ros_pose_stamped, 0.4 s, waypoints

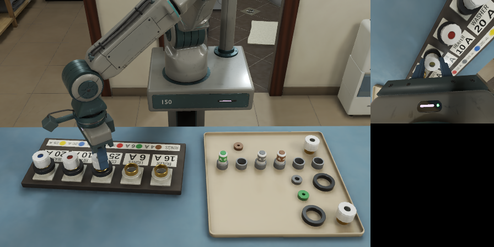R 511 -216 79, 0 0 -100, -86 -52 0, 36. Base. Camera 1145 -11 710, -77 0 -64, 1 100 -1
pose: {position: {x: 0.5107, y: -0.2161, z: 0.0793}, orientation: {x: -0.871, y: 0.492, z: -0.001, w: 0.001}}
gripper: {position: 0.0360}
base: {forward: 0.0000, left: 0.0000, turn_left: 0.000}

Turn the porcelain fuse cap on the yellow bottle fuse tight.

pose: {position: {x: 0.5111, y: -0.2174, z: 0.0780}, orientation: {x: -0.567, y: 0.824, z: -0.002, w: 0.002}}
gripper: {position: 0.0001}
